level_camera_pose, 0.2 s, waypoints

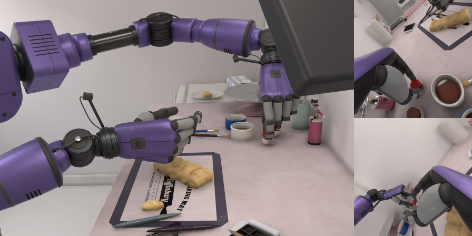R 3 328 997, 56 -3 83, 83 4 -56, 37, tips 26 38 218, 27 126 219, 11 76 130, -17 70 115, -38 68 104. L 309 455 1136, 0 100 0, 8 0 100, 16, tips 27 -53 218, 27 -112 219, 12 -79 109, -17 -75 98, -39 -73 89. Camera 506, -2 32 95, 100 6 0
R501582499556497583583504444037t500500500i500500500m500500500r500500500l500500500 L577614534500600500508500600016t500500500i500500500m500500500r500500500l500500500

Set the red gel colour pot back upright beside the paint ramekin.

Rt500500501i500499500l501500499 L577614534500600500508500600003t500501500i500499500r499500500l501500500
